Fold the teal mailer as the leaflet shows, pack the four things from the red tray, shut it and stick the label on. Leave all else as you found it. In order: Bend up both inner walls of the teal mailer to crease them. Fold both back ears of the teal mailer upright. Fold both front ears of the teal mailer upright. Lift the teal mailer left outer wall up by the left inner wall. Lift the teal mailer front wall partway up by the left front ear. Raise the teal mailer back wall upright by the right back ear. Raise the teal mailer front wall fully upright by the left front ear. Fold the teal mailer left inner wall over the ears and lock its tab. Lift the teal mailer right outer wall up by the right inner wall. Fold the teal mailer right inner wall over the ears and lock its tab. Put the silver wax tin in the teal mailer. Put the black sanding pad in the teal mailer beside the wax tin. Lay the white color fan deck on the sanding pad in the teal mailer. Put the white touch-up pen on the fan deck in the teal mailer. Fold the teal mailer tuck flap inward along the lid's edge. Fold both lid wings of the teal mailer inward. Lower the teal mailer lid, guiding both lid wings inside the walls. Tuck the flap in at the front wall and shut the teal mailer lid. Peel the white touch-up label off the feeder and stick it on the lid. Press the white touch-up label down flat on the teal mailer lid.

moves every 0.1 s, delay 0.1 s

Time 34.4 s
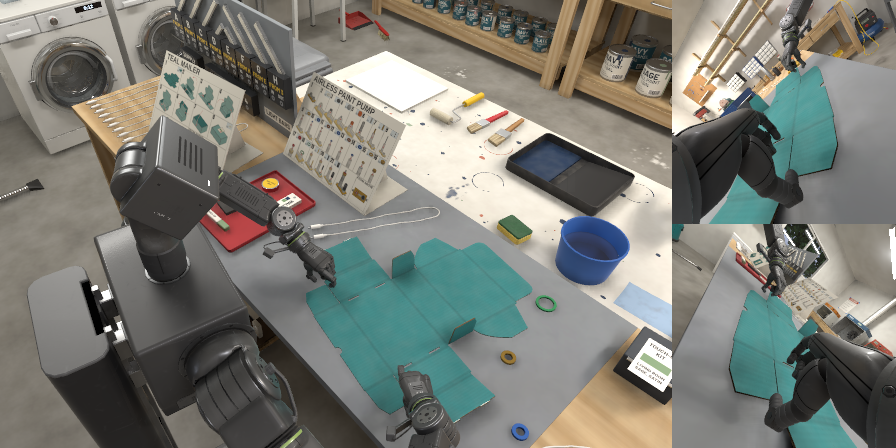C543 R537763394496595531486469594030t513511591i513568592m505537562r491533556l482533550e516703296 L492763471524595481424531558029t512489591i513432591m506464563r492466556l482468550e403690506

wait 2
R500500499 L500500500
hold
L500500500
hold
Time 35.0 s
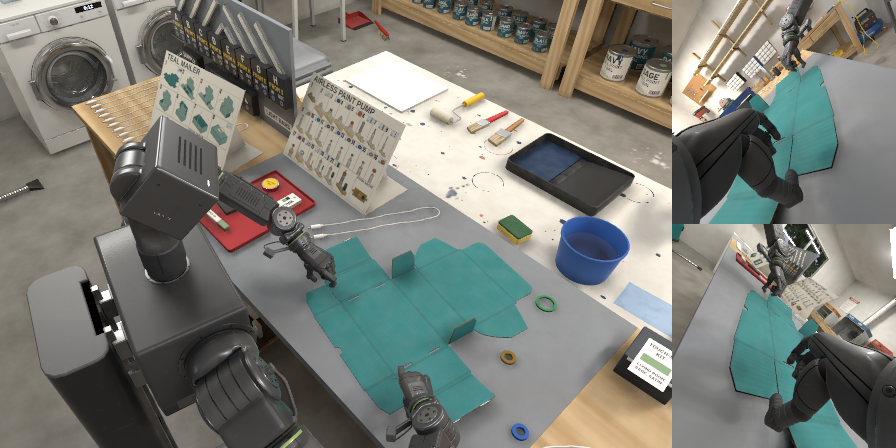C543 R537763394495595531486469594030t513511591i513568592m505537562r491533556l482533550e516703296 L492763471524595481424531558029t512489591i513432591m506464563r492466556l482468550e403690506

hold
R499506500 L500506499
R499512501 L500511499
R499515502 L500514499
R499513502 L500512498
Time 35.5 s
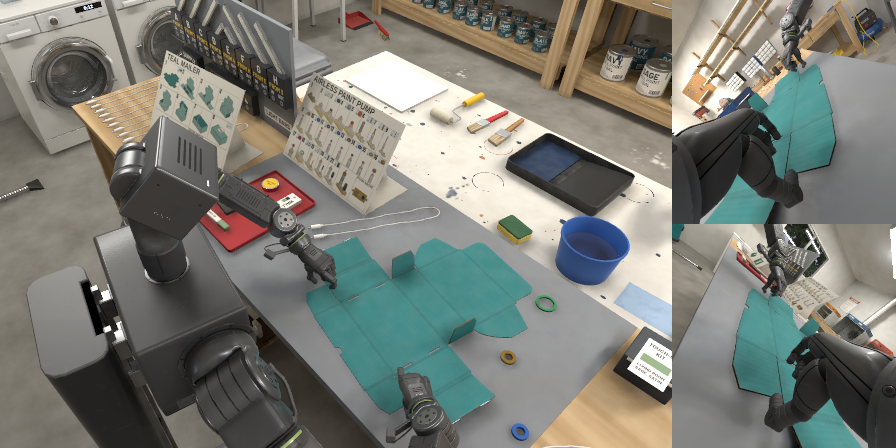C543 R537765394495595531486469594030t513511591i513568592m505537562r491533556l482533550e515704296 L492765471524595481424531558029t512489591i513432591m506464563r492466556l482468550e404691506

R497508505 L502508495
R495503507 L503504492
R495499506 L503499492t501500500
R496496504t501500500 L502496495
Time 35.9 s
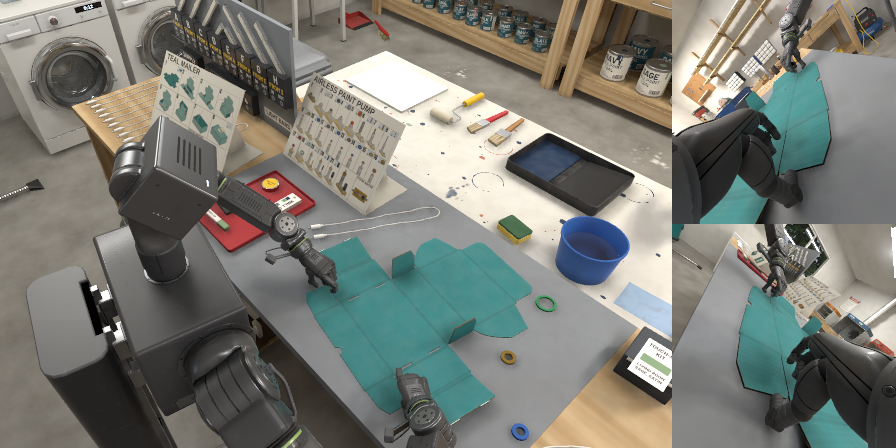C543 R537768395496595531486469594029t512511590i513568592m505537562r491533556l482533550e515706298 L493768470524595481424531558029t512489591i513432591m506464563r492466556l482468550e405693506

R497493503e504495500 L502493496t502500500
R497489503 L501489496
R497484504500500500500 L501484495t503498499
R495480505 L502480493
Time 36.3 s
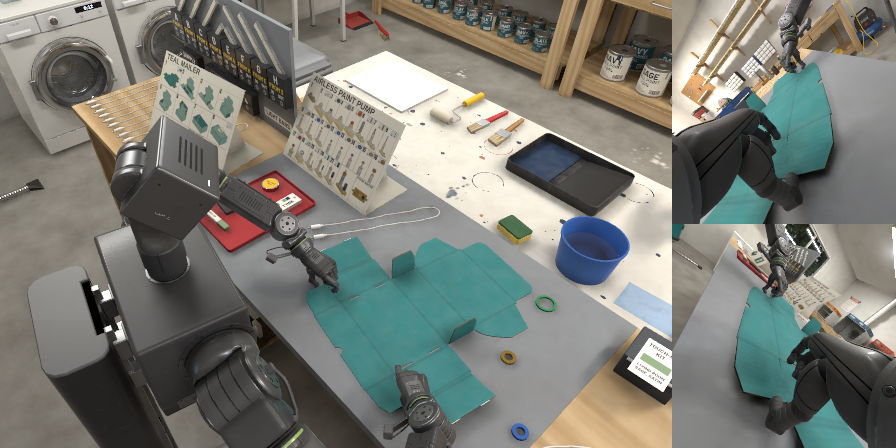C543 R536766396496595530486469594032t511509591i513568592m505537562r491533556l482533550e516705298 L493766469524595481424530558031t511492591i513432591m506464563r492466556l482468550e405692506

R494477509t503503499 L504477490t503497498
R492475512t503504499 L506476486t503496498
R490475516t504504499 L509475483t504496498e513480506
R488478519t504505499 L511478479t504496498
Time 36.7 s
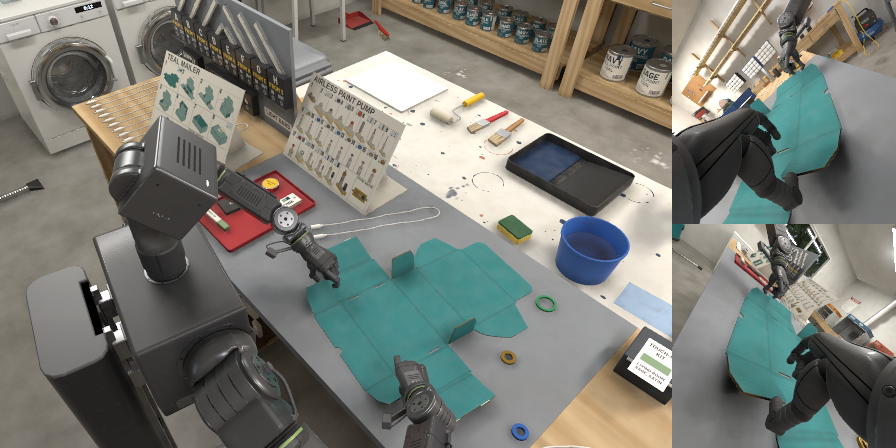C543 R535758398496595530486470594032t511508591i513568592m505537562r491533556l482533550e518702297 L494758467524595482424530558031t511491591i513432591m506464563r492466556l482468550e406688507

R487487520501502501500 L513487478500498499500
R488496521501504501500t504504499 L514496476499496499500t504497499
R486503524501506501500 L516503472498494499500
R485508528501507501500 L518507470498493499500
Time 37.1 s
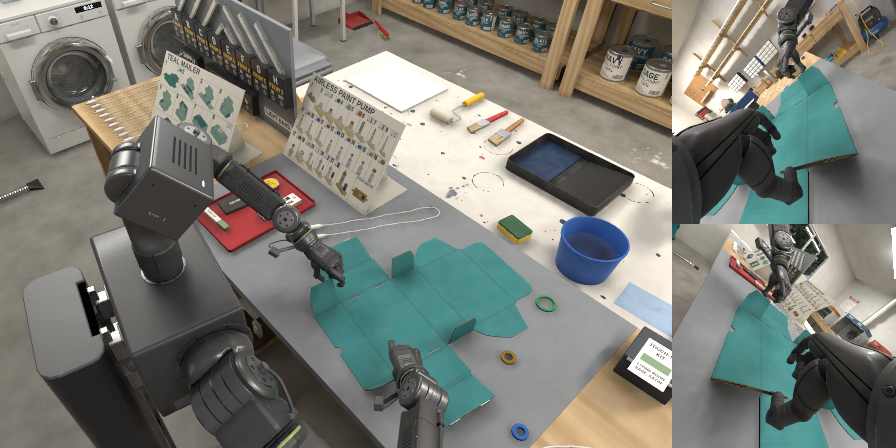C543 R532752404497595530488470595026t512514589i513568592m505537562r491533556l482533550e520701299 L497752462525595483423530556025t513485589i513432591m506464563r492466556l482468550e412680509

R485514532501509501500t504497501 L520514471499491500500t504505501
R485520534501511501500t504493502e497522514 L521520474500489500500t503509503e573475482
R486524532501512500500t502488503e489535522 L520518479501488500500t501508502e558491480
R485517527502511499500t501494501e485534520 L514517480501489500500e546502481
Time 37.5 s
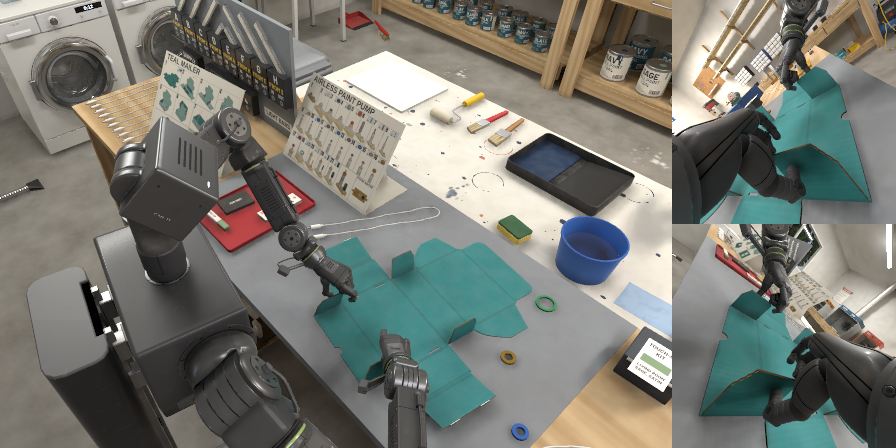C543 R528756413499595530497470595028t515513590i513568592m505538561r491533556l482533550e520707305 L505756452526595483418531548028t516488590i513432591m506463562r492466556l482468550e435668507

R486520521501510499500t500496501e480536518 L509519482501490499500t499504500e536510483
R490519516501508500500m500499501e482529515 L507518485501492499500t498502500e527514486
R494517511501506500500t499499500 L506517489501494500500
R495515508t498500500 L504515492
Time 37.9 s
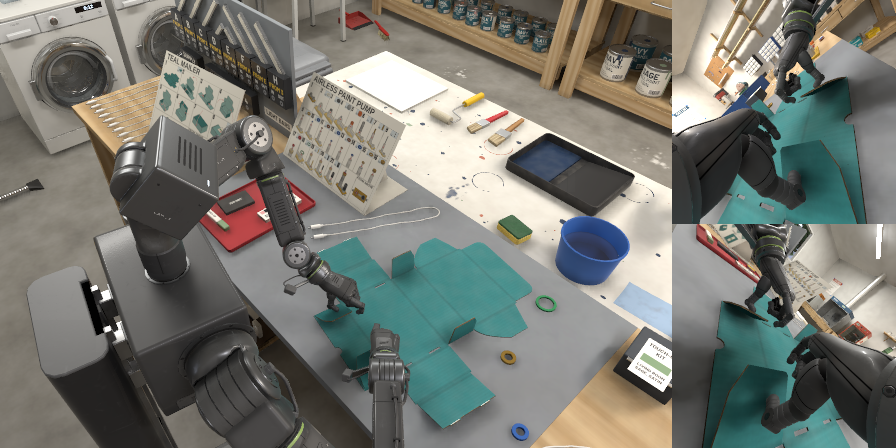C543 R524762420502595530507470595032t515508591i513568592m505537562r491533556l482533550e515717311 L508762447528595487413531540032t514492591i513432591m506464563r492466556l482468550e448669501

R496511505t498501499 L503511495500498500500t499499499
hold
R500495497500499500500t499502499 L498495501500501499500t499498499
R503484491500497500500 L494483507500504499500
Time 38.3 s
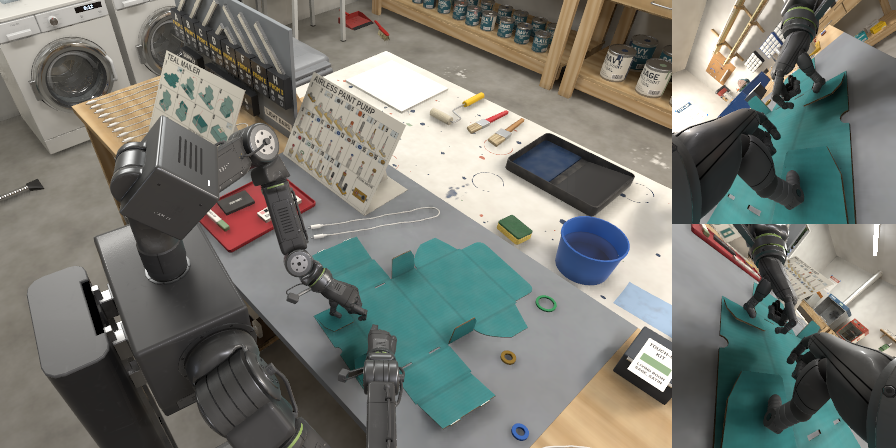C543 R523765422503595531509469595031t513509591i513568592m505536563r491533556l482533550e513721313 L509765445528595488413531538030t513491591i513432591m506464563r492466556l482468550e452672499

R506468487500493500500 L491468511500507500500
R506456485500490500500t499500500 L489456513500510500500
R506448485500487500500 L490448513500513500500
R506447486500485500500 L491447512500515500500
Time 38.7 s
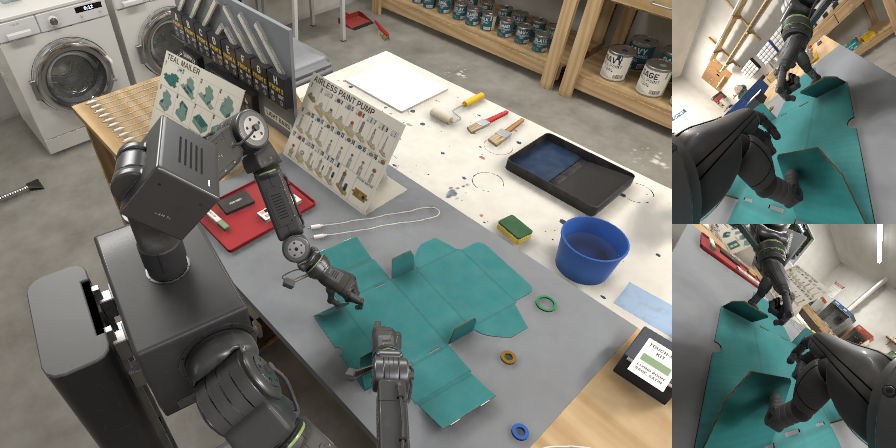C543 R525753418500595531500469595030t512510591i513568592m505536563r491534556l482533550e519711308 L507753449527595485417531546029t512489590i513432591m506464563r492466556l482468550e443663504

R509453483500482500500t501500500 L491453514499518500500
R513461480500480500500 L489461520499520500500e428530520
R512473482500484500500e508478494 L489474523500516500500e436539515
R508484489e503489496 L491486519e458529507
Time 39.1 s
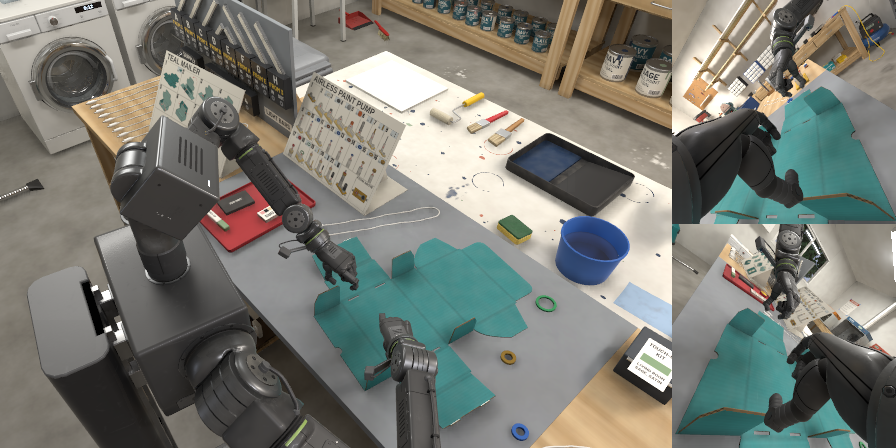C543 R528741412495595530483469594030t513510591i513568592m505536563r491533556l482533550e524701305 L504741452524595480426531560029t512489590i513432591m506464563r492466556l482468550e429662508

Re501497499 Le482515502
R501498497500498500500
R500500498
hold
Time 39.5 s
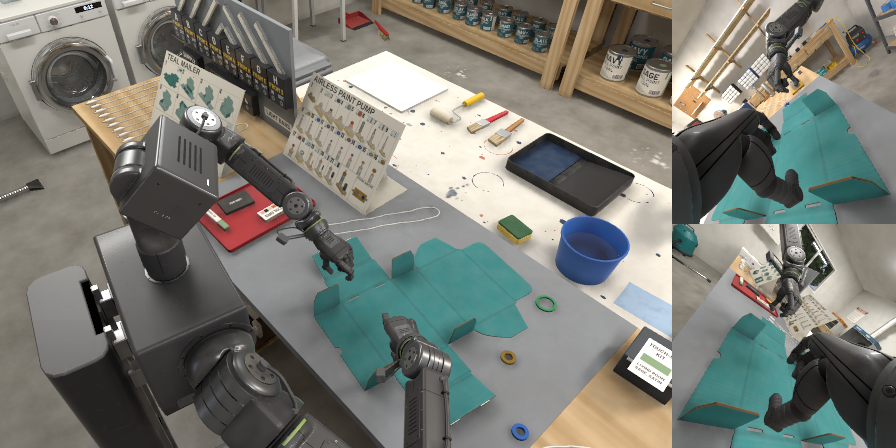C543 R529738411493595530478469593030t513510591i513568592m505536563r491533556l482533550e525698304 L503738456523595479430531564029t512489590i513432591m506464563r492466556l482468550e418669510

hold
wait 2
L498499499
hold
hold
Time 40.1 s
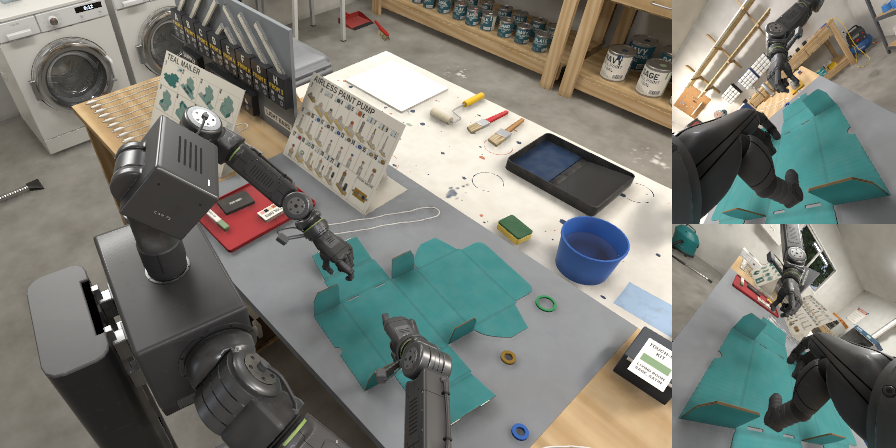C543 R529738411493595530477469592030t513510591i513568592m505536563r491533556l482533550e525698304 L503738456523595479430531564029t512489590i513432591m506464563r492466556l482468550e418669510

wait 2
Lt501501502i500499503m500500501
Lt502505508i500494510m499498513r500501505l501500502
Lt502511512i502486513m498486531r499496527l501502514
Lt499517511i503485510m498460539r497471544l499487535
